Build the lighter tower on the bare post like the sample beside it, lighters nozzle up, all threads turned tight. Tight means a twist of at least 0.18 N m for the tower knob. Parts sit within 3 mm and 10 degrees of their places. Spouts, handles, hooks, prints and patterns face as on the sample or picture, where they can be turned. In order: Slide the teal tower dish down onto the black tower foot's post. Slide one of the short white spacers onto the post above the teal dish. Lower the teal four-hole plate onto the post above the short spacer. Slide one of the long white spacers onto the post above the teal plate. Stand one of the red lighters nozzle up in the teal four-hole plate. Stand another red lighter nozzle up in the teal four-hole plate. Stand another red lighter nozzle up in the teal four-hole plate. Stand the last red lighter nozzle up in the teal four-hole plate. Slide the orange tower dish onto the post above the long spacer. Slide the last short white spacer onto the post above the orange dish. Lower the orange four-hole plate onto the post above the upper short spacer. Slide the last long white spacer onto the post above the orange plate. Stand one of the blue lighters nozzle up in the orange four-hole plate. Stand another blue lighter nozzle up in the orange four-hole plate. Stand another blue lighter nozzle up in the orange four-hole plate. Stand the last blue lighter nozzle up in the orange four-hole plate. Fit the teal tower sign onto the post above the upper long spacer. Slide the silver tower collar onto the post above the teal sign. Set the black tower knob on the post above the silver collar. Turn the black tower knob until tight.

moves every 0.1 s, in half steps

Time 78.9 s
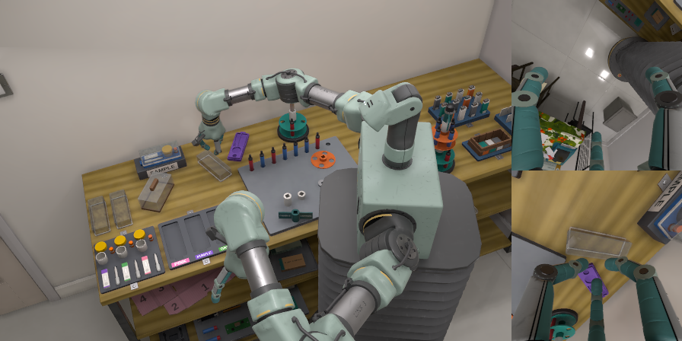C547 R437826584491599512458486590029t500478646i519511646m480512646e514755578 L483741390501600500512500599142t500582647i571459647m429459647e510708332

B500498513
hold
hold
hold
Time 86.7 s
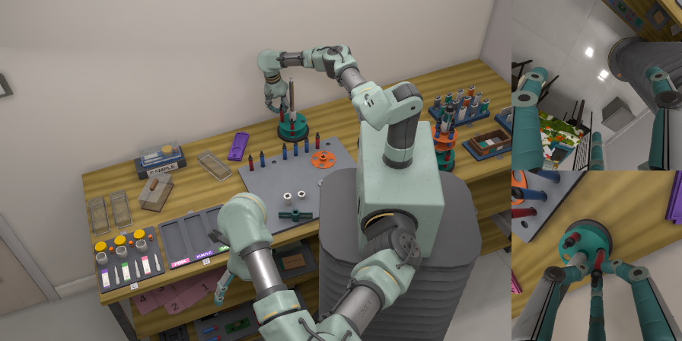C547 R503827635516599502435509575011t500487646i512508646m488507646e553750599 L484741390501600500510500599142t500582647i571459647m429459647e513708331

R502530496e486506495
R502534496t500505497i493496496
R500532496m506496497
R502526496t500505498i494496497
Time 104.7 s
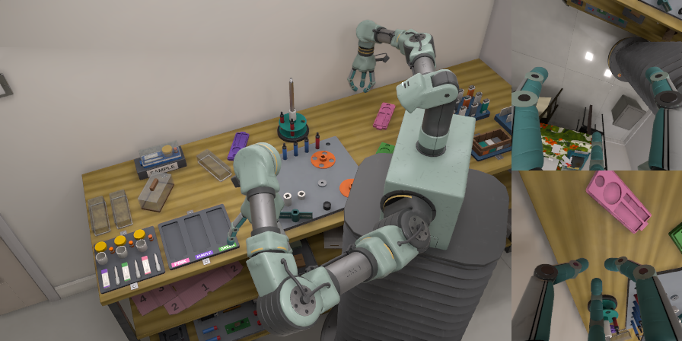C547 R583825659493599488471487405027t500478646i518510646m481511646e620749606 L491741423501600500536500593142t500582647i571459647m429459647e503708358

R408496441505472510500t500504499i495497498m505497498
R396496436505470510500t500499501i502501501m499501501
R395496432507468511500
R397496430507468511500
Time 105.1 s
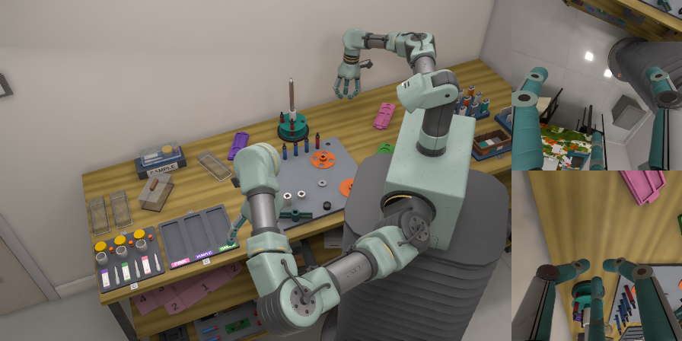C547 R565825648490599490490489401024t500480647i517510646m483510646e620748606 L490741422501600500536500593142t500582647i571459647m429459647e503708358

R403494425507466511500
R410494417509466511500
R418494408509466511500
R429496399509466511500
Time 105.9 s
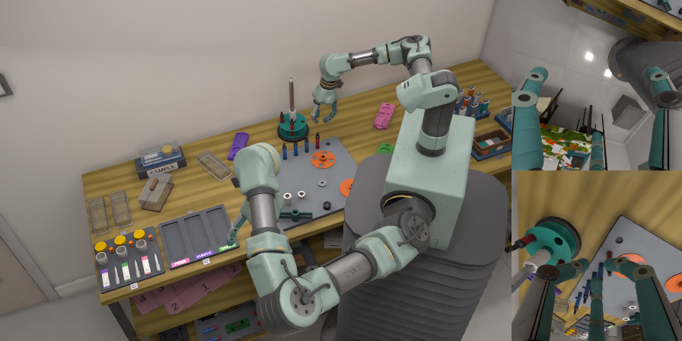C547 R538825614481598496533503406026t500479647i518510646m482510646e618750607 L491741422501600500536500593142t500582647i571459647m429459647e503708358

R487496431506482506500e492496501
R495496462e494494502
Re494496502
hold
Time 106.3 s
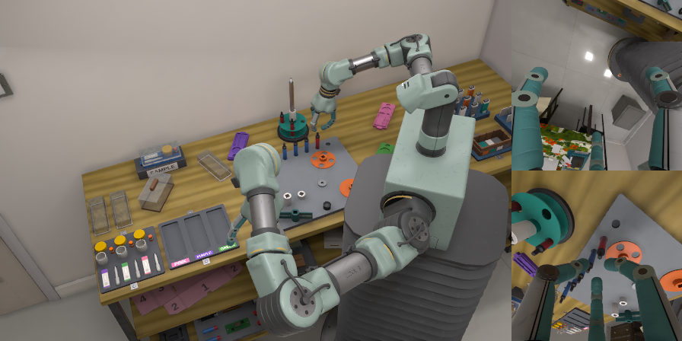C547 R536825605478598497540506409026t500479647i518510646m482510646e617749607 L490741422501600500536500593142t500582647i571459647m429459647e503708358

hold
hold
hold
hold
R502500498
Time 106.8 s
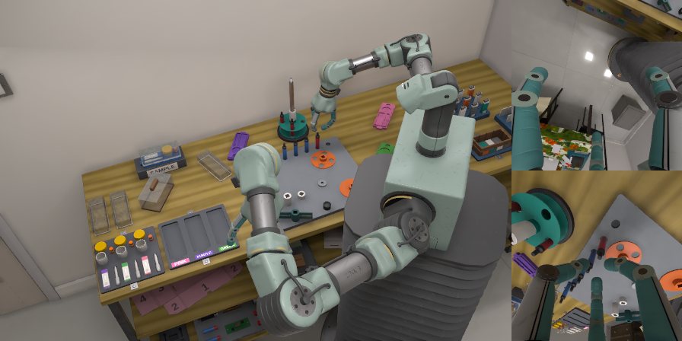C547 R536825605478598497540506409026t500479647i518510646m482510646e617749607 L491741422501600500536500593142t500582647i571459647m429459647e503708358

R502500500
hold
hold
hold
R502520498
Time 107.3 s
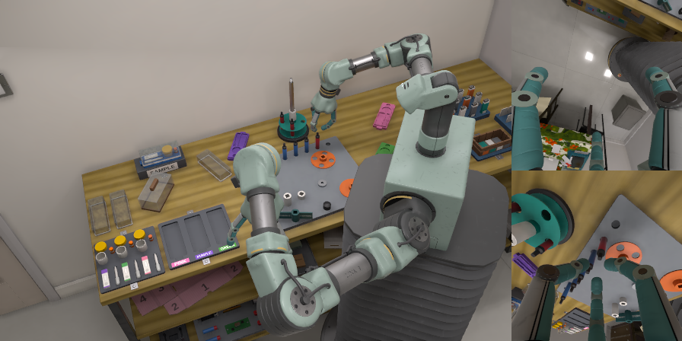C547 R536825605478598497540506409026t500479647i518510646m482510646e617750607 L491741422501600500536500593142t500582647i571459647m429459647e503708358

R502544498
R502560496
R502558498
R502548498
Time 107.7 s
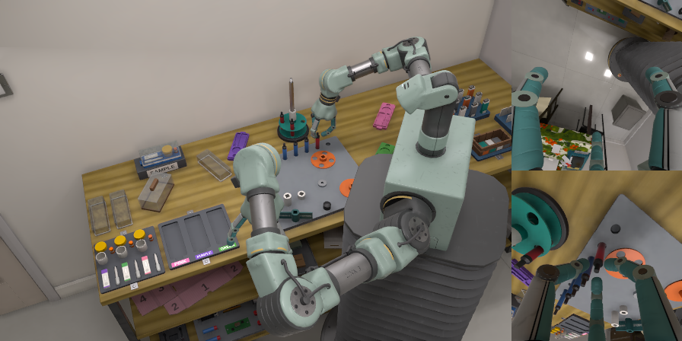C547 R536834605478598496540505409026t500479647i518510646m482510646e616753606 L490741422501600500536500593142t500582647i571459647m429459647e503708358

R502534498
R502518498
hold
hold
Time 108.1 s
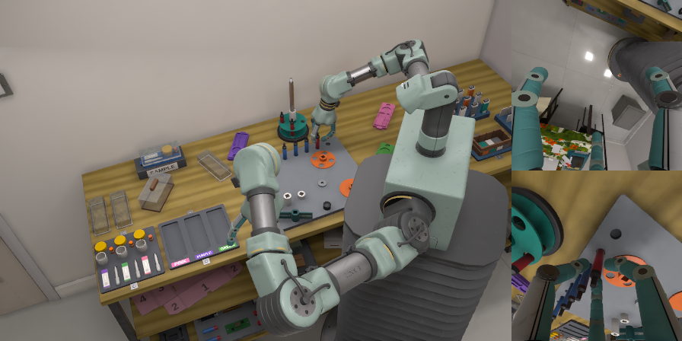C547 R536839605478598496540506409026t500479647i518510646m482510646e615755606 L491741422501600500536500593142t500582647i571459647m429459647e503708358

hold
Rt500505500i497498500m503498500
Rt500506500i496498500m504498500
Rt500506500i496498500m504498500
Ri496498500m504498500
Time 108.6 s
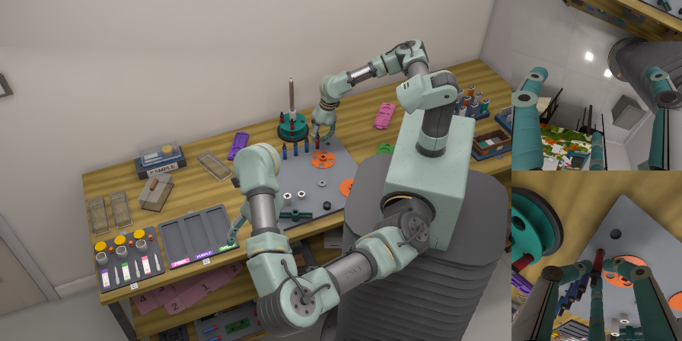C547 R536839605478598497540506409017t500485647i515509647m485509646e615755606 L490741422501600500536500593142t500582647i571459647m429459647e503708358

Rt500506497i493496497m506496497
Rt500501500i498499500m502499500
Rt500503498i496498498m503498498
Rt500506497i492495496m507496496
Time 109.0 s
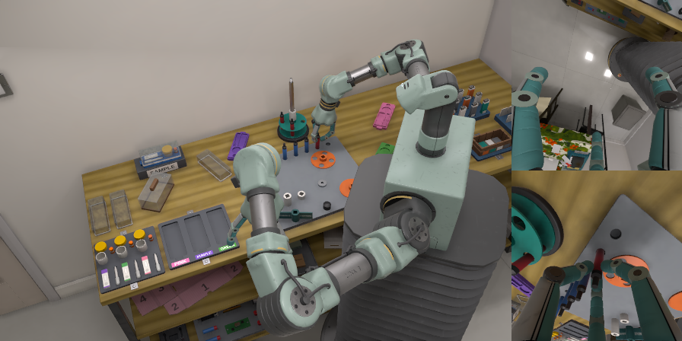C547 R536839605478598497540506409013t500486647i513508647m487508646e615755606 L491741422501600500536500593142t500582647i571459647m429459647e503708358

Rt500509496i490494494m510494494
Rt500508497
Ri490494494m510495495
Rt500508496
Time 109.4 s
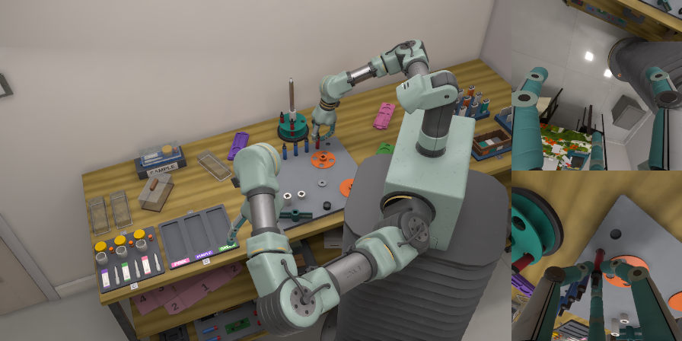C547 R536839605478598497540506409011t500488646i512507646m488507645e615755606 L491741422501600500536500593142t500582647i571459647m429459647e503708358

R502494498t500507496i491494495m509495495
R502482498t500507497i492495496m508495496
R500466498t500506497
R500448500
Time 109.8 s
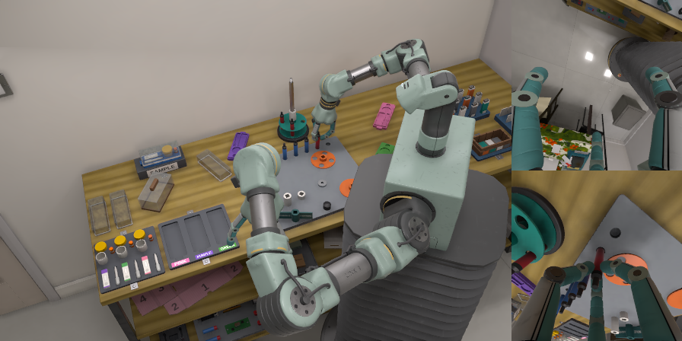C547 R536837605478598497540506409011t500488646i512507646m488507645e615754606 L490741422501600500536500593142t500582647i571459647m429459647e503708358

R498438504m508496496
R490440525500498498500
R478448551500498496500
R464456582500496494500
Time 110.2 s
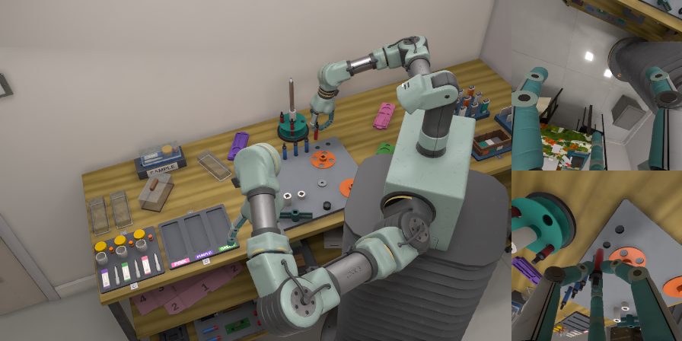C547 R535827610479598497541506409011t500488646i512507646m488507645e615751607 L491741422501600500536500593142t500582647i571459647m429459647e503708358

R457462599501496492500
R454466605503496492500
R459472597502496494500
R471490570
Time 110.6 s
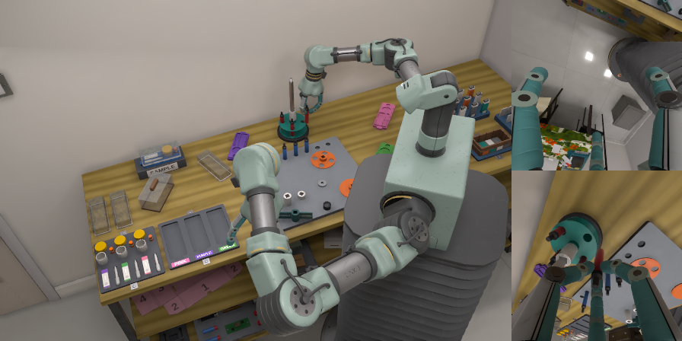C547 R526821628484599496543504410011t500488646i512507646m488507645e602753607 L490741423501600500536500593142t500582647i571459647m429459647e503708358

R483510541502498498500
R495516518
hold
hold
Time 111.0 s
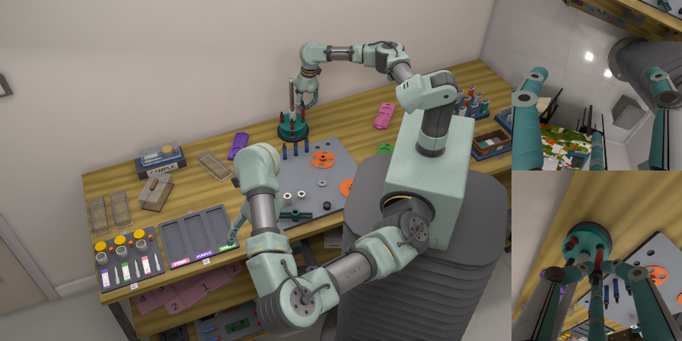C547 R524823634485599497544504410011t500488646i512507646m488507645e597754606 L491741422501600500536500593142t500582647i571459647m429459647e503708358

hold
R500504496502500500500
R500514496
R500520496502500498500
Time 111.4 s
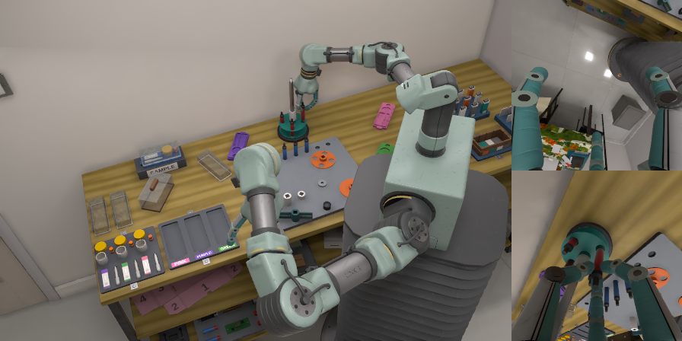C547 R524825633485599498544505411011t500488646i512507646m488507645e597755606 L491741422501600500536500593142t500582647i571459647m429459647e503708358

R500522498
R500524498502500500500
R502528498
R502532498
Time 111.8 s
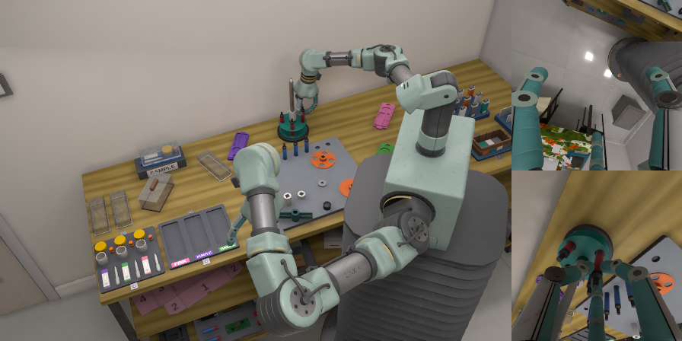C547 R524830634485599498544505411011t500488646i512507646m488507645e596757605 L491741422501600500536500593142t500582647i571459647m429459647e503708358

R502536498
R502532498
R502524498
hold
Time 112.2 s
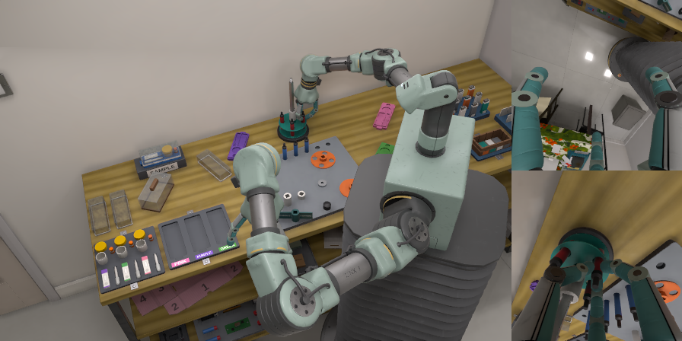C547 R524836634485599498544505411011t500488646i512507646m488507645e595760605 L490741422501600500536500593142t500582647i571459647m429459647e503708358

hold
hold
Rt500504498i494496497m506497498
R500498498t500501499i498499499m502499499
Rt500499500i501500500m499500500
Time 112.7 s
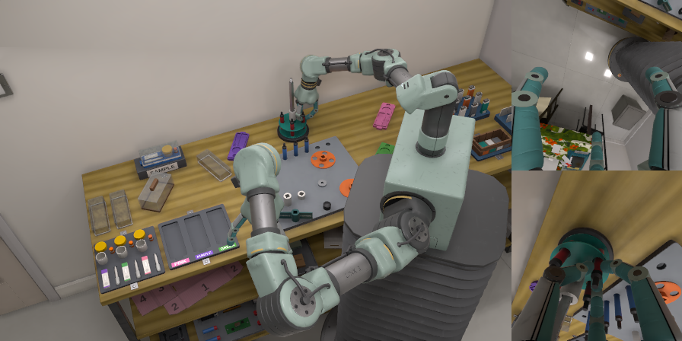C547 R524836634485599499544505411012t500487646i513508646m487507646e595760605 L491741422501600500536500593142t500582647i571459647m429459647e503708358

Rt500498500i502501500m498501500
Rt500497500i503502500m497502500
R502498498t500496500i504502500m496502500
Rt500493500i505503500m495503500
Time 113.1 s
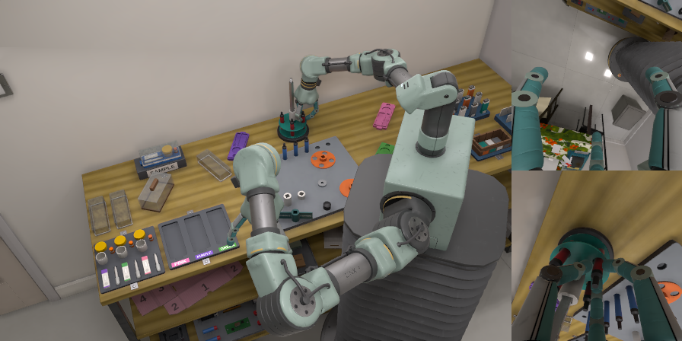C547 R524837634485599498544505411020t500483646i516509646m484509646e594761605 L490741422501600500536500593142t500582647i571459647m429459647e503708358

hold
Rm498501501
Rm499501501
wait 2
R502492498t500499501
R502472498
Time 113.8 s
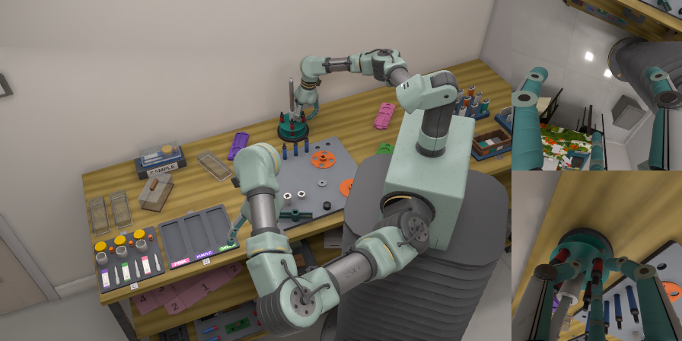C547 R524837634485599498544505411028t500478646i519511646m481511647e594760605 L491741422501600500536500593142t500582647i571459647m429459647e503708358

R502450498
R500438498
R500442496
R500462498
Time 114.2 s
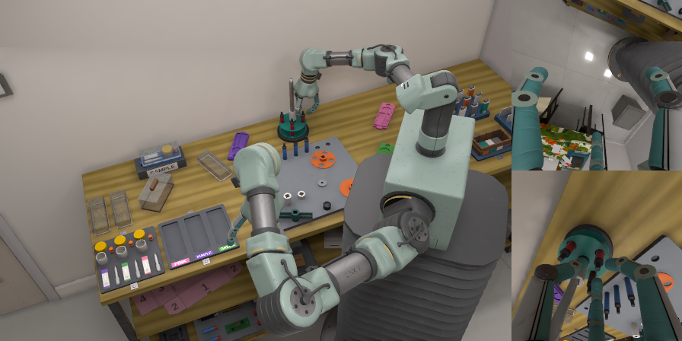C547 R524828634485599499544506411029t500477647i519511646m481511647e596757606 L491741422501600500536500593142t500582647i571459647m429459647e503708358

R502482498
hold
hold
Rt500511500m491505500
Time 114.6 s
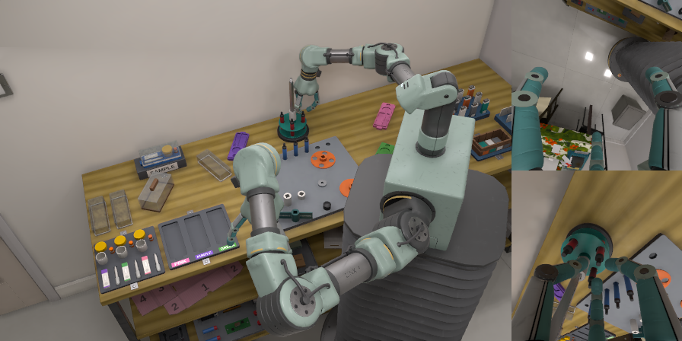C547 R524826634485599498544505411029t500477647i519511646m481512647e596756606 L490741422501600500536500593142t500582647i571459647m429459647e503708358

hold
Rm490505500
Rm489506500
hold
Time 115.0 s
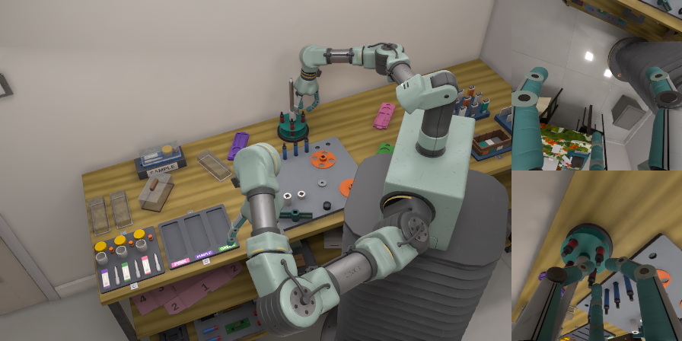C547 R524826634485599498544505411031t500488647i519511646m468518647e597756606 L491741422501600500536500593142t500582647i571459647m429459647e503708358

hold
hold
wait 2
R510498473498502494500
R522498443495502486500
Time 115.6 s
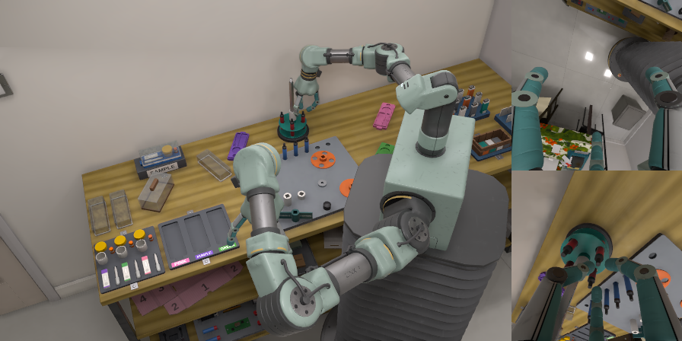C547 R524826633486599498544505410034t500488647i519511646m464521647e597756606 L491741422501600500536500593142t500582647i571459647m429459647e503708358

R534500412493502479500
R544502395492502473500e506486502
R547504383490502471500
R549504379488502469500
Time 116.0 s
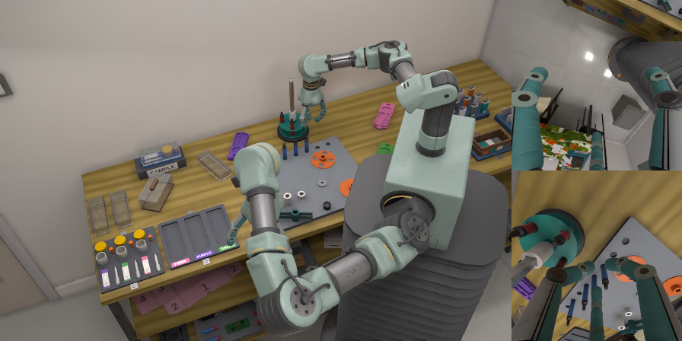C547 R531827615501600494543494410034t500488647i519511646m464521647e599753606 L491741422501600500536500593142t500582647i571459647m429459647e503708358

R549506379488504471500
R549506379488504469500
R547506381488504469500
R547504381488502469500
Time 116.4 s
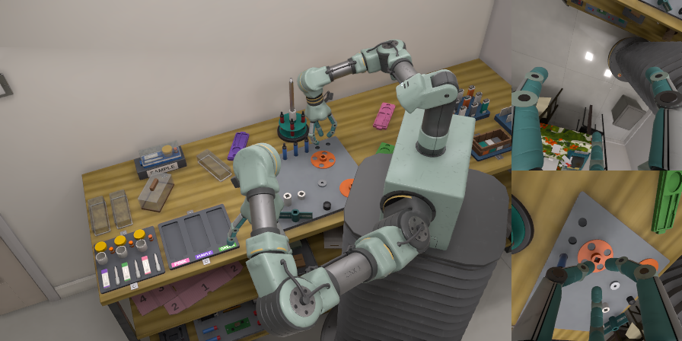C547 R541828593519597487538481410034t500488647i519511646m464521647e598753606 L490741422501600500536500593142t500582647i571459647m429459647e503708358

R547506381488502469500
R547506379490502469500
R547506381490502471500
R544506387490502471500
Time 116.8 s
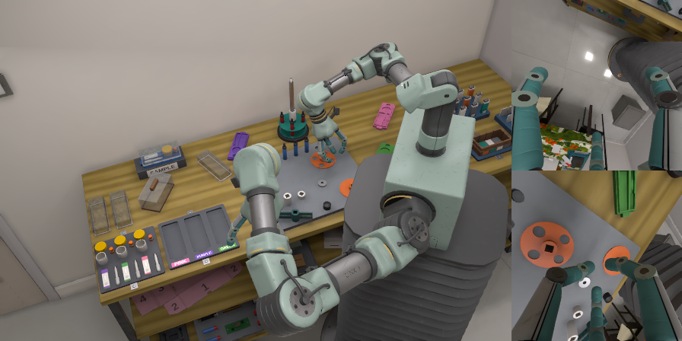C547 R550829571537591481532469411034t500488647i519511646m464521647e592755605 L490741422501600500536500593142t500582647i571459647m429459647e503708358

R539504409492502477500
R529502432493502481500
R517500463
hold
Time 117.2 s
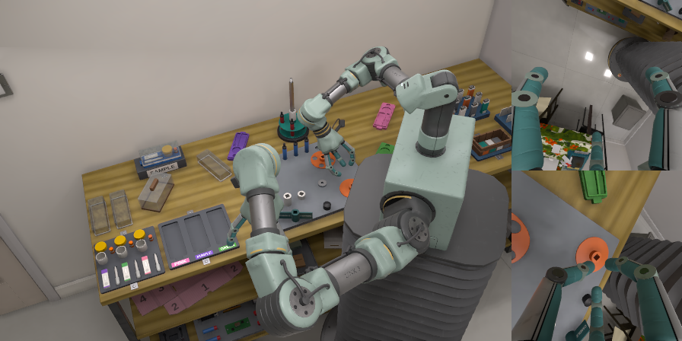C547 R556830558548585477527461412034t500488647i519511646m464521647e586758604 L490741422501600500536500593142t500582647i571459647m429459647e503708358

hold
hold
R502498500
hold
R508510497
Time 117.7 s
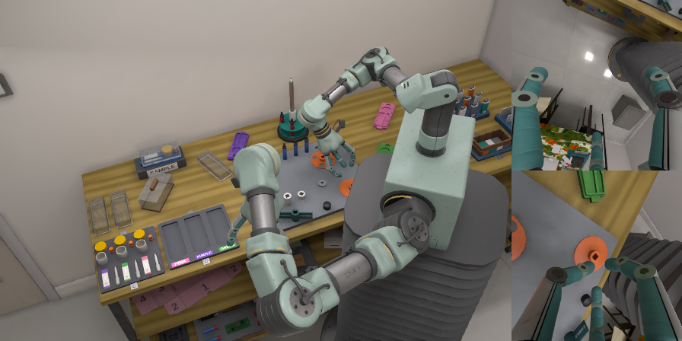C547 R556830557548585477527461412034t500488647i519511646m464521647e586758604 L490741422501600500536500593142t500582647i571459647m429459647e503708358

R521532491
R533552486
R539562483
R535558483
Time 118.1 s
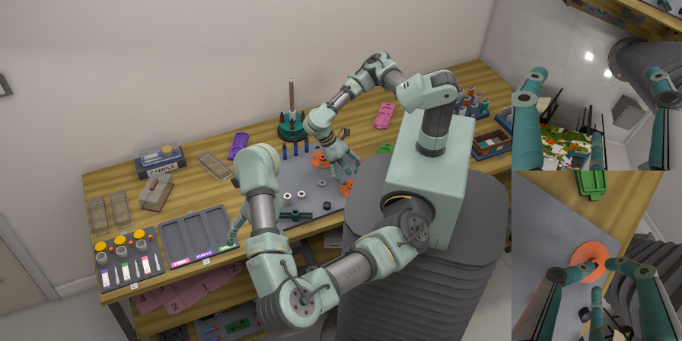C547 R561840555548585477527461412034t500488647i519511646m464521647e588762603 L490741422501600500536500593142t500582647i571459647m429459647e503708358

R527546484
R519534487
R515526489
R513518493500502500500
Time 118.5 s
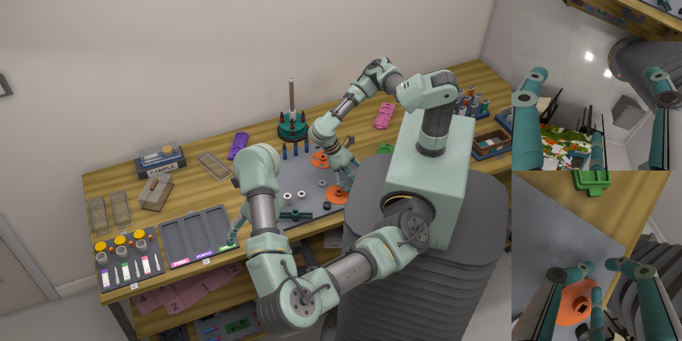C547 R565846553548585477527461412034t500488647i519511646m464521647e590767602 L490741422501600500536500593142t500582647i571459647m429459647e503708358

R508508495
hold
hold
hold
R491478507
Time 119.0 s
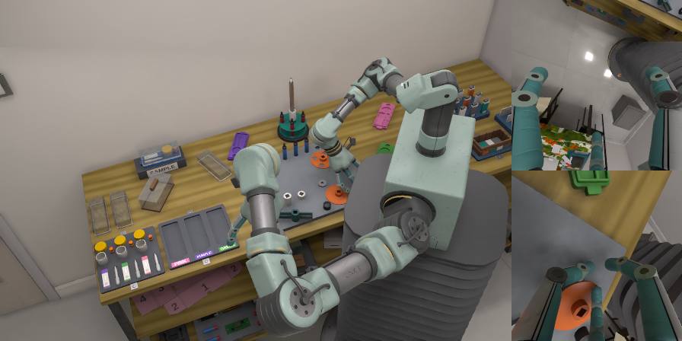C547 R565847552548585476526461412034t500488647i519511646m464521647e591768602 L490741422501600500536500593142t500582647i571459647m429459647e503708358

R479458513
R457436511500498502500
R440430502500496500500
R418436492500494500500
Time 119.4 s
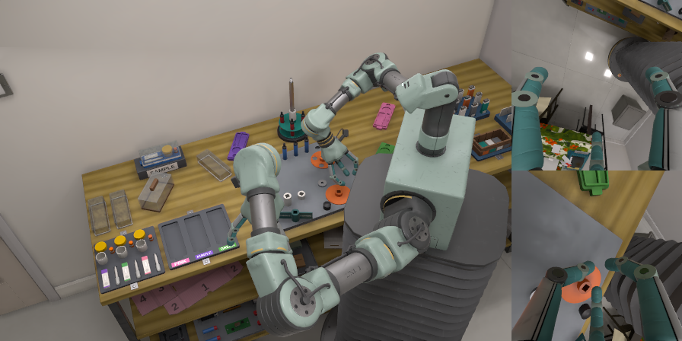C547 R557837554548585477528461412034t500488647i519511646m464521647e587763602 L491741422501600500536500593142t500582647i571459647m429459647e503708358

R409448485500494500500
R419464482500494500500
R441476486500494500500
R471486492
